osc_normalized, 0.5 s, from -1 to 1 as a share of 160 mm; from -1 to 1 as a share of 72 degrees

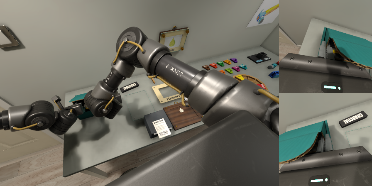R 578 -62 103, 79 -9 -61, -14 -99 -3, 2. L 600 128 103, 79 -9 -60, -9 -100 3, 2. Base. Head -26 52. Camera 118 -32 670, 56 -27 -78, -44 -90 0

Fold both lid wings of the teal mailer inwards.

[0.000, 0.000, 0.000, 0.000, 0.000, 0.000, 0.99, -0.005, -0.004, 0.004, 0.001, -0.004, 0.001, 0.23, 0.000, 0.000, 0.000, 0.000, 0.000]
